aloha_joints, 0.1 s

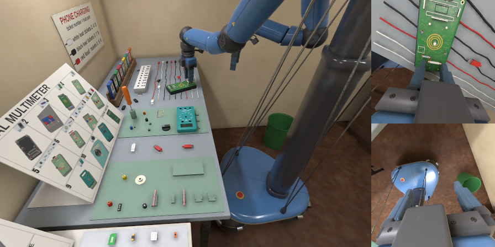R joints 10 -26 131 0 -105 -10, 266 -250 99, 0 0 -100, 0 -100 0, 94. L joints -39 30 57 0 -87 87, 490 -122 46, 0 0 -100, 73 -68 0, 35. Torso joints 757. Base. Camera 153 751 509, 30 -70 -65, -93 -36 -4
[-0.688, 0.531, 0.987, 0.003, -1.517, 1.510, 0.37, 0.178, -0.461, 2.292, -0.005, -1.830, -0.177, 1.00, 0.757, 0.000, 0.000, 0.000]

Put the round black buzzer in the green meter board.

[-0.650, 0.442, 1.181, 0.004, -1.624, 1.472, 0.25, 0.175, -0.462, 2.293, -0.005, -1.830, -0.175, 1.00, 0.756, 0.000, 0.000, 0.000]
